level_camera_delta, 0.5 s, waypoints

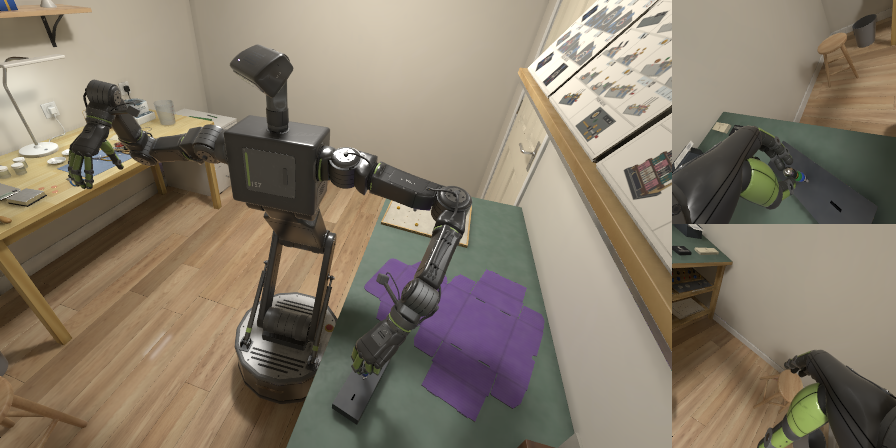R -635 493 835, 0 100 0, -25 0 -97, 96, tips 15 -12 123, 21 106 124, 4 106 125, -13 107 122, -28 104 102. L 123 742 433, 2 100 0, 85 -1 53, 16, tips 14 -32 124, 24 -62 125, 6 -62 125, -10 -42 60, -22 -40 55. Base. Camera 835, 4 60 80, 100 -6 0

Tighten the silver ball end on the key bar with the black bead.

R500500500 L499499500499467501502t501501501i500500500m500499501r500503506l500501505 B500500500
